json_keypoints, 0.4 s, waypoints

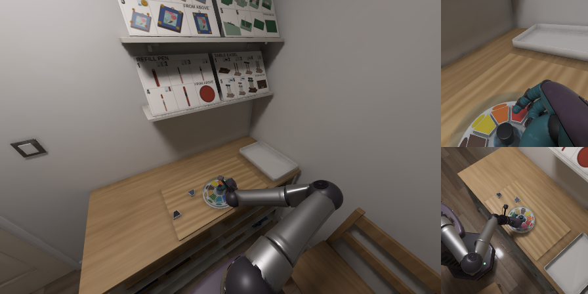R 524 -209 103, 66 24 -72, 35 -94 1, 32, tips 15 14 124, 15 79 126, 7 44 68, -10 41 59, -22 41 54. Base. Camera 17 107 831, 69 -41 -59, -51 -86 0
{"arm": {"points": [445.3, -237.6, 188.9, 515.0, -184.4, 102.8, 533.2, -233.5, 103.1], "thumb": [14.9, 13.9, 124.3], "index": [15.1, 78.8, 125.7], "middle": [6.5, 43.7, 67.6], "ring": [-10.2, 41.5, 59.2], "little": [-22.2, 40.6, 53.6]}, "base": [0.0, 0.0, 0.000]}

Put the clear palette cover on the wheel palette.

{"arm": {"points": [382.8, -259.6, 249.2, 453.3, -205.5, 164.3, 471.6, -255.9, 164.3], "thumb": [15.0, 13.7, 124.3], "index": [15.2, 79.6, 125.6], "middle": [6.5, 43.8, 73.0], "ring": [-10.2, 40.6, 64.8], "little": [-21.9, 40.5, 57.7]}, "base": [0.1, 0.3, 0.000]}
